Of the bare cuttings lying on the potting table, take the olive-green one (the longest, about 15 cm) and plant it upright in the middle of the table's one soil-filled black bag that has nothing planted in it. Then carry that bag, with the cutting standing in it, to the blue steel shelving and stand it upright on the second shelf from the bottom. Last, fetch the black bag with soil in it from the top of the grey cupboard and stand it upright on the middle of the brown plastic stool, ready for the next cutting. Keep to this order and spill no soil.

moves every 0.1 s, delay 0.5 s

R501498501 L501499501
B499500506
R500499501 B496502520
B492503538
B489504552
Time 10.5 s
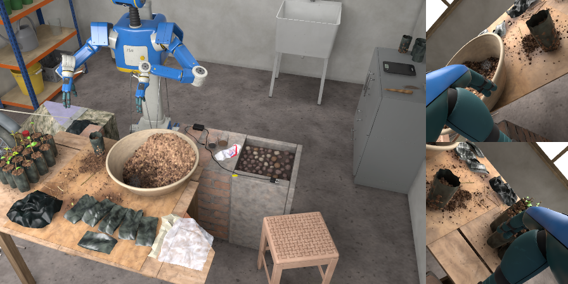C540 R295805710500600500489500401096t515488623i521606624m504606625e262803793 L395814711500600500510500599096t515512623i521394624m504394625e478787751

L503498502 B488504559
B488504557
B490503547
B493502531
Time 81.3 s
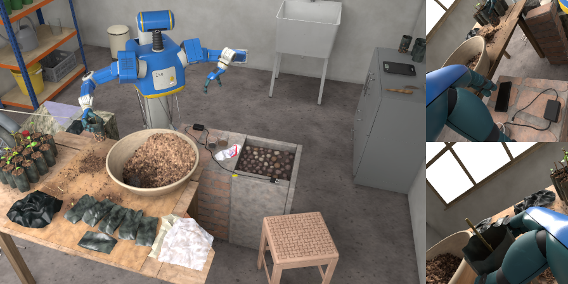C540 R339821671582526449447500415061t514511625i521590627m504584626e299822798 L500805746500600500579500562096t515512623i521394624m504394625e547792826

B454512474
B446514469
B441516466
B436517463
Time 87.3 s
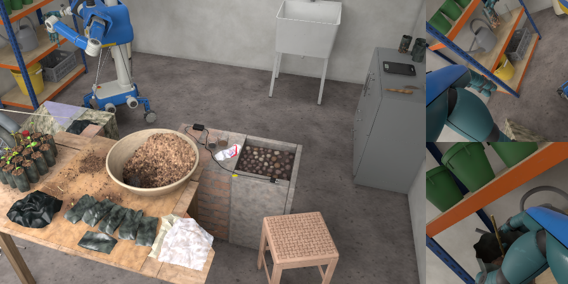C540 R133821999451526417414500551053t516515624i521585626m504580625e259822999 L211804899501600500564499423096t515512623i521394624m504394625e294792854

hold
hold
hold
hold
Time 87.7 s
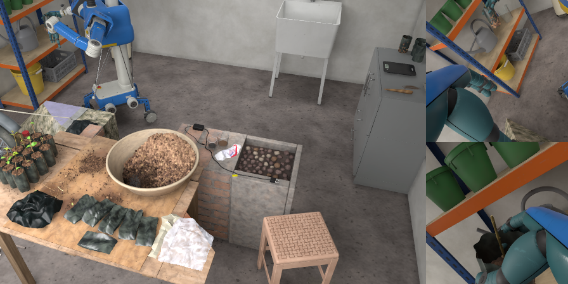C540 R133821999451526417414500551053t515515624i521585626m504580625e258822999 L212805899500600500564500423096t515512623i521394624m504394625e294792854

hold
hold
hold
hold
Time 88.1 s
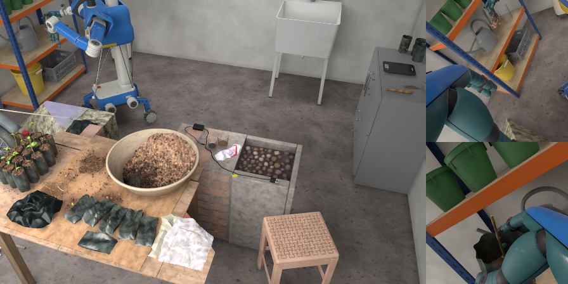C540 R133821999451526417414500551053t515515624i521585626m504580625e258822999 L212805899500600500564500423096t515512623i521394624m504394625e294792854

hold
hold
hold
hold
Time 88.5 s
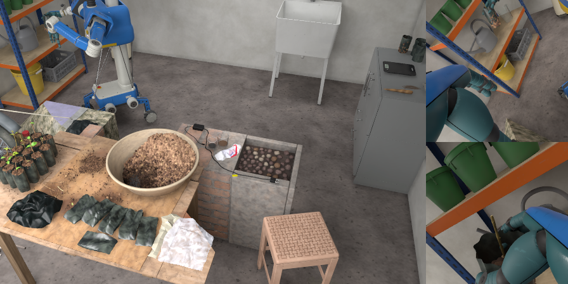C540 R133821999451526417414500551053t515515624i521585626m504580625e258822999 L212805899500600500564500423096t515512623i521394624m504394625e294792854

hold
hold
hold
Rt499508500m501490498
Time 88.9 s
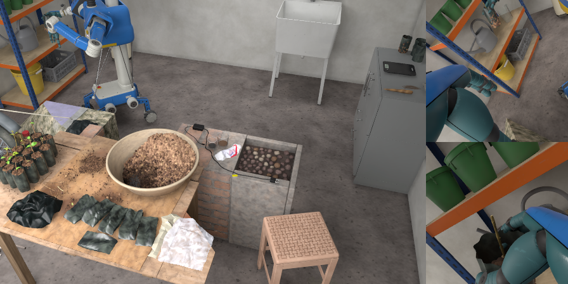C540 R133821999451526417414500551053t515515624i521585626m504580625e258822999 L212805899500600500564500423096t515512623i521394624m504394625e294792854

hold
hold
hold
hold
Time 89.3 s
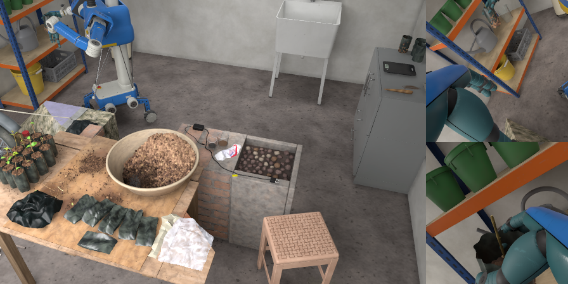C540 R133821999451526417414500551053t515515624i521585626m504580625e258822999 L212805899500600500564500423096t515512623i521394624m504394625e294792854

hold
Rt502509499
hold
hold
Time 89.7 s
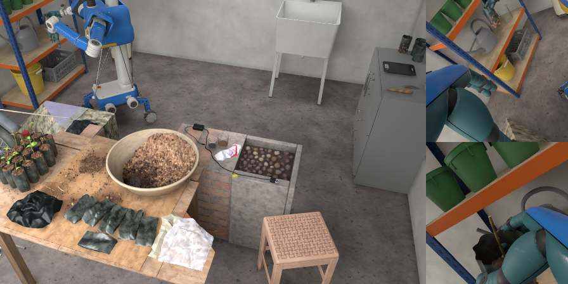C540 R133821999451526417414500551054t514514624i521585626m504580625e258822999 L212805899500600500564500423096t515512623i521394624m504394625e294792854

hold
hold
hold
hold
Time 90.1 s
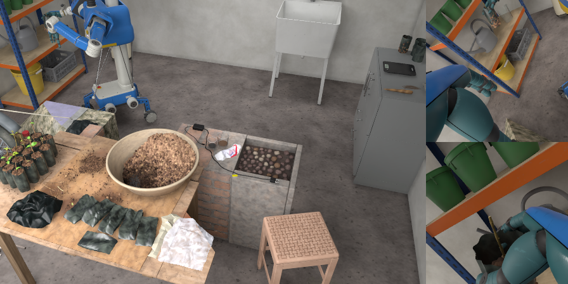C540 R133821999451526417414500551053t514514624i521585626m504580625e258822999 L212805899500600500564500423096t515512623i521394624m504394625e294792854

hold
hold
hold
hold
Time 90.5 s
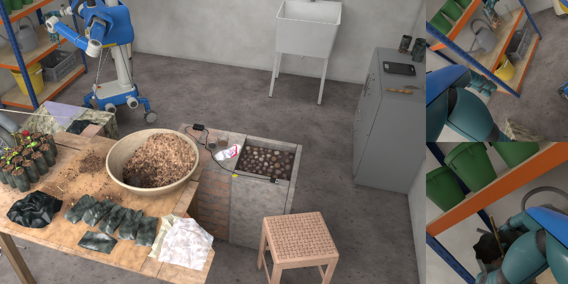C540 R133821999451526417414500551053t515515624i521585626m504580625e258822999 L212805899500600500564500423096t515512623i521394624m504394625e294792854

hold
hold
hold
hold
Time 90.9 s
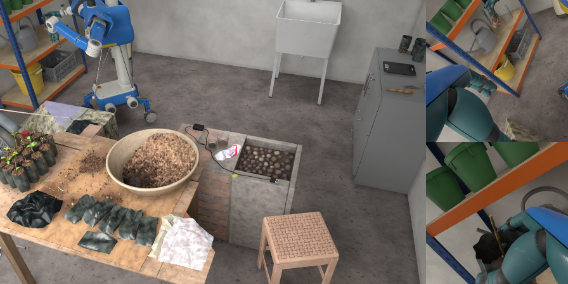C540 R133821999451526417414500551053t515515624i521585626m504580625e258822999 L212805899500600500564500423096t515512623i521394624m504394625e294792854

hold
hold
R498507494500503500500
R494517487500506500500
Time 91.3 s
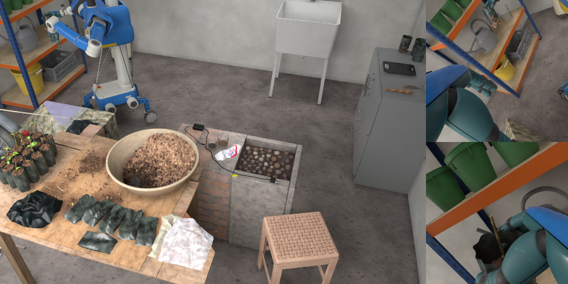C540 R133821999451526417414500551053t515515624i521585626m504580625e258822999 L212805899500600500564500423096t515512623i521394624m504394625e294792854

R490525481500509500500
R487529479500510500500
R487531477500511500500
R487532476500511500500
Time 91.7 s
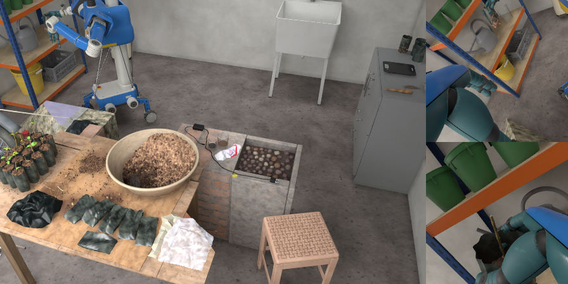C540 R133821999451526417414500551053t515515624i521585626m504580625e258822999 L212805899500600500564500423096t515512623i521394624m504394625e294792854

R487532476500511500500e492540436
R487531476501511500500e493529444
R485532477501511500500e492522449
R483531479500511500500e490516454
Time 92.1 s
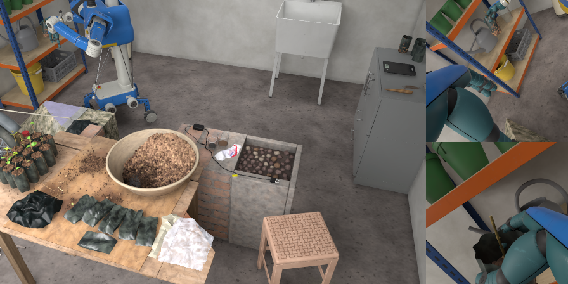C540 R128833999440526424421500562053t515515624i521585626m504580625e255841999 L212805899500600500564500423096t515512623i521394624m504394625e294792854

R479530482500510500500e485514456
R475528485500509500500e480512460
R471524489500508500500e475509471
R469520494500507500500e471506483
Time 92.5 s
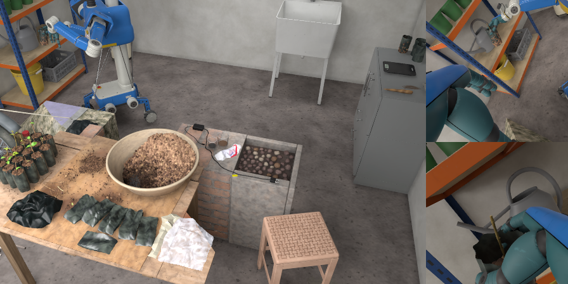C540 R122847999429526434432500573053t515515624i521585626m504580625e252858999 L212805899500600500564500423096t515512623i521394624m504394625e294792854

R467514501500505500500
R466510505500503500500
R465507508
R465505511
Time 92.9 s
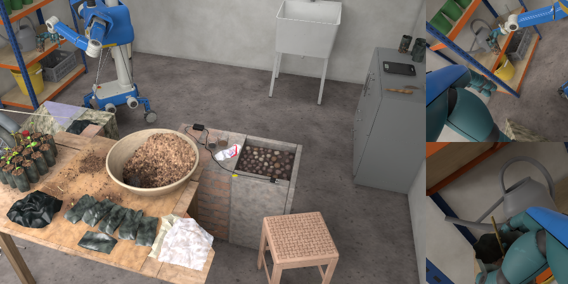C540 R112859999421526445443500582053t515515624i521585626m504580625e246865999 L212805899500600500564500423096t515512623i521394624m504394625e294792854

R464503513500501500500
R465502513
R464502512
R465502512
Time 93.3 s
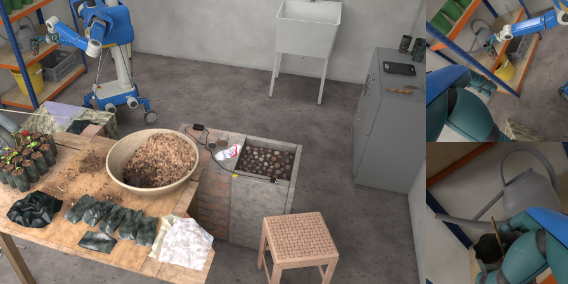C540 R097866999418526450448500585053t515515624i521585626m504580625e234867999 L212805899500600500564500423096t515512623i521394624m504394625e294792854

R469504511
R475508510
R485512506
R494514502
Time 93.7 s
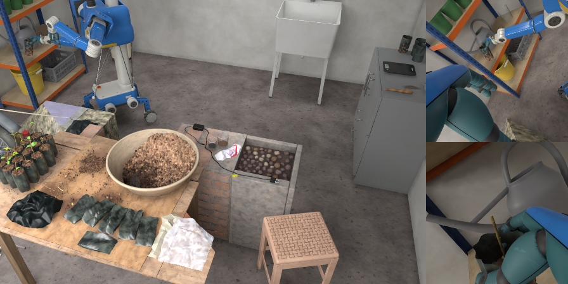C540 R082868999417525450448500586053t515515624i521585626m504580625e219866999 L212805899500600500564500423096t515512623i521394624m504394625e294792854

R501509500
R502502500
hold
hold
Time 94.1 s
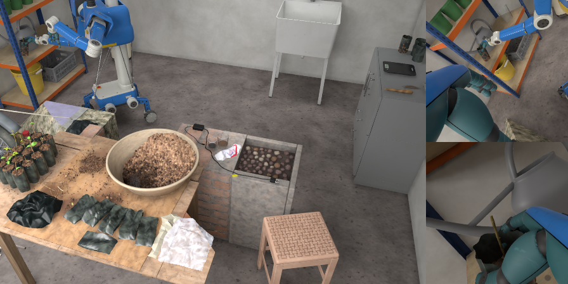C540 R070872999417526450448500586053t515515624i521585626m504580625e206863999 L212805899500600500564500423096t515512623i521394624m504394625e294792854

hold
hold
R500497501
hold
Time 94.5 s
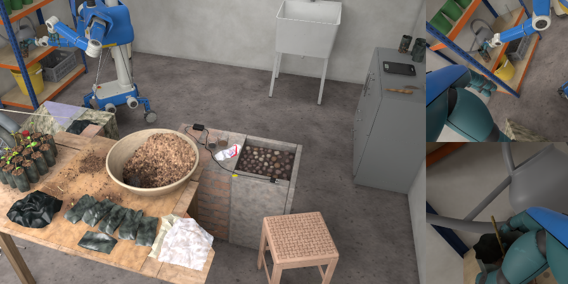C540 R069875999417526450448500586053t515515624i521585626m504580625e204862999 L212805899500600500564500423096t515512623i521394624m504394625e294792854

hold
hold
hold
hold
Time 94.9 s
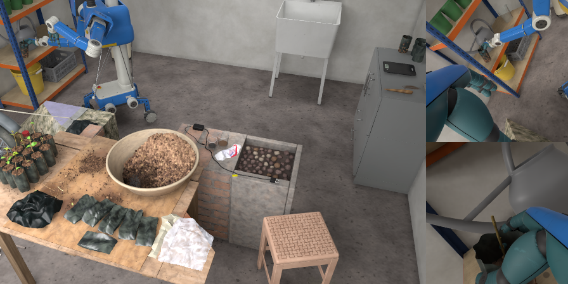C540 R069875999417526450448500586053t515515624i521585626m504580625e204862999 L212805899500600500564500423096t515512623i521394624m504394625e294792854

hold
hold
hold
hold
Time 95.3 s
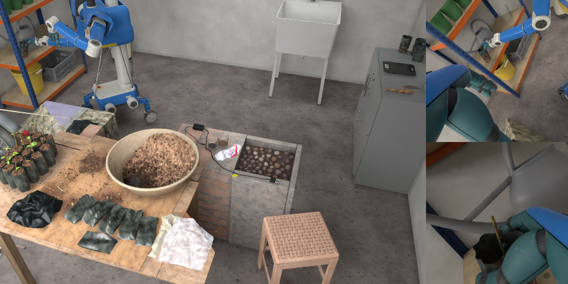C540 R069875999417526450448500586053t515515624i521585626m504580625e204862999 L212805899500600500564500423096t515512623i521394624m504394625e294792854

hold
hold
hold
hold
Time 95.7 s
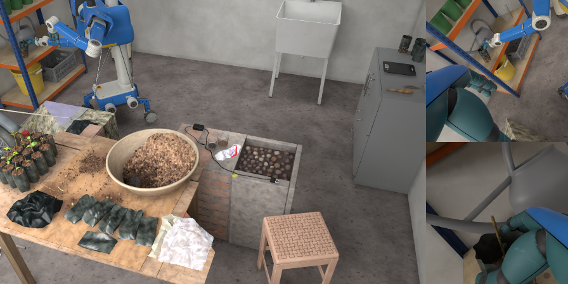C540 R069875999417526450448500586053t515515624i521585626m504580625e204862999 L212805899500600500564500423096t515512623i521394624m504394625e294792854

hold
hold
hold
hold
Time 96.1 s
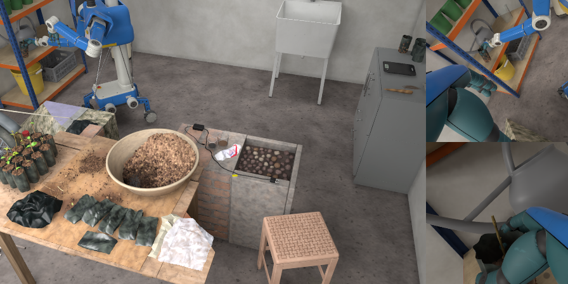C540 R069875999417526450448500586053t515515624i521585626m504580625e204862999 L212805899500600500564500423096t515512623i521394624m504394625e294792854

hold
hold
hold
hold
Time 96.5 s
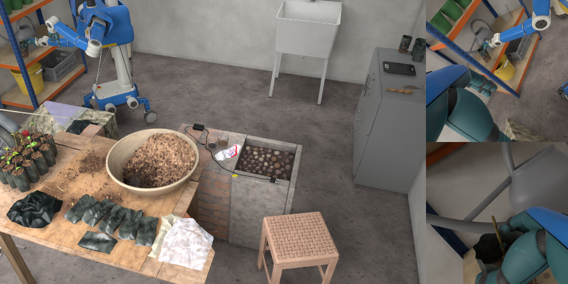C540 R069875999417526450448500586053t515515624i521585626m504580625e204862999 L212805899500600500564500423096t515512623i521394624m504394625e294792854

hold
hold
hold
hold
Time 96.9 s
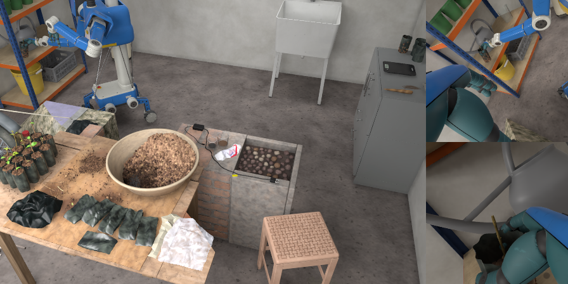C540 R069875999417526450448500586053t515515624i521585626m504580625e204862999 L212805899500600500564500423096t515512623i521394624m504394625e294792854

hold
hold
hold
hold
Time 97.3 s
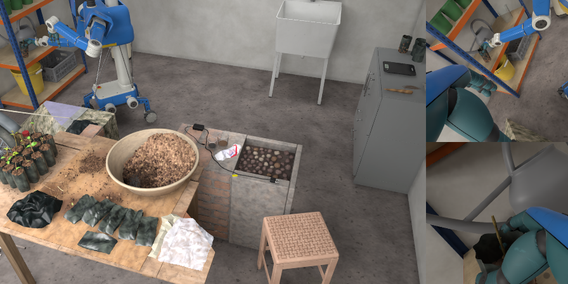C540 R069875999417526450448500586053t515515624i521585626m504580625e204862999 L212805899500600500564500423096t515512623i521394624m504394625e294792854

hold
hold
hold
hold
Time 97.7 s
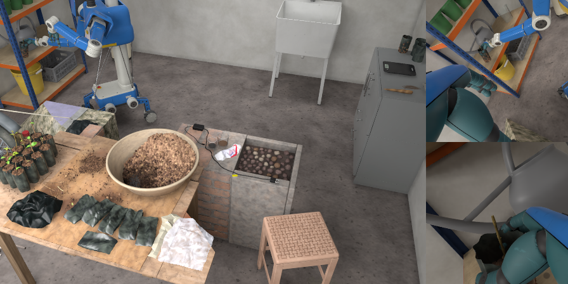C540 R069875999417526450448500586053t515515624i521585626m504580625e204862999 L212805899500600500564500423096t515512623i521394624m504394625e294792854

hold
hold
hold
hold
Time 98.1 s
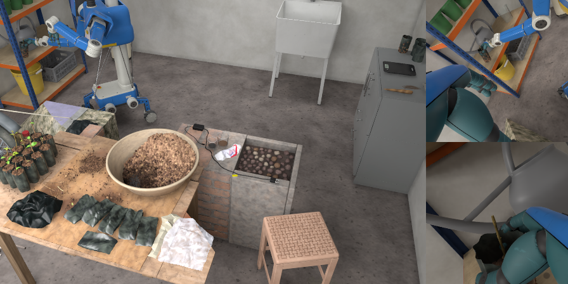C540 R069875999417526450448500586053t515515624i521585626m504580625e204862999 L212805899500600500564500423096t515512623i521394624m504394625e294792854

R501499500
R501501500
R501503500
R501503500
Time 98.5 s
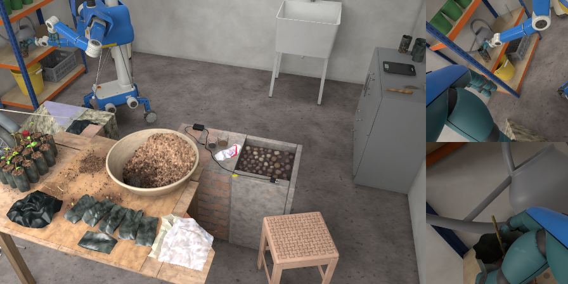C540 R069875999417526450448500586053t515515624i521585626m504580625e204862999 L212805899500600500564500423096t515512623i521394624m504394625e294792854

R501503501
R501503501
R501503500
R500503500
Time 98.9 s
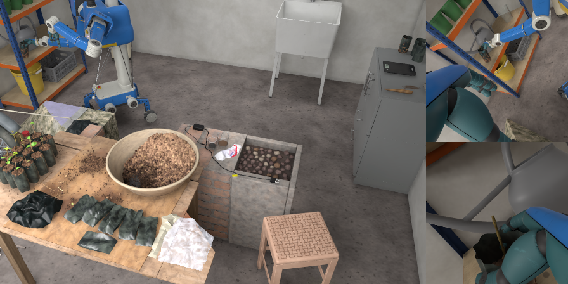C540 R069876999417526450448500586053t515515624i521585626m504580625e204862999 L212805899500600500564500423096t515512623i521394624m504394625e294792854

R500504500
R501504501
R501498500
R501497501
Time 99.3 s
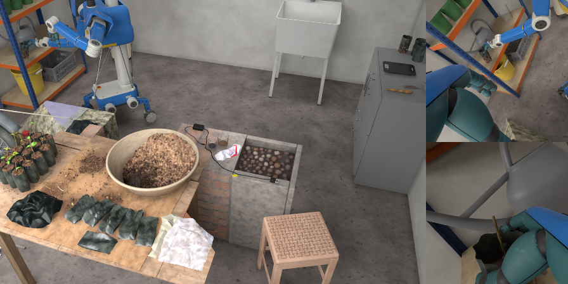C540 R069878999417526450448500586053t515515624i521585626m504580625e204862999 L212805899500600500564500423096t515512623i521394624m504394625e294792854

hold
hold
hold
hold
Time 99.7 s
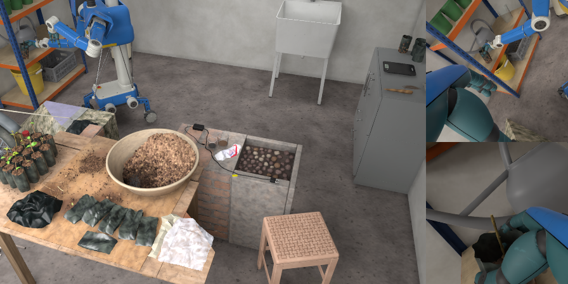C540 R069879999417525450448500586053t516515624i521585626m505580625e203862999 L212805899500600500564500423096t515512623i521394624m504394625e294792854

R500498499502500499500
R499498498503500497500
R497498496504500496500
R496498495505500495500
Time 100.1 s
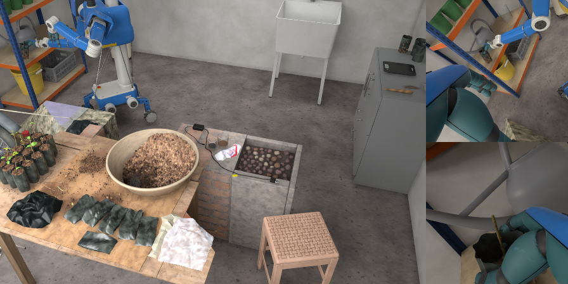C540 R069879999417526450448500586053t516515624i521585626m504580625e203862999 L212805899500600500564500423096t515512623i521394624m504394625e294792854

R495499494506500495500
R494499493507500494500
R494500493507500494500
R495500494507500494500
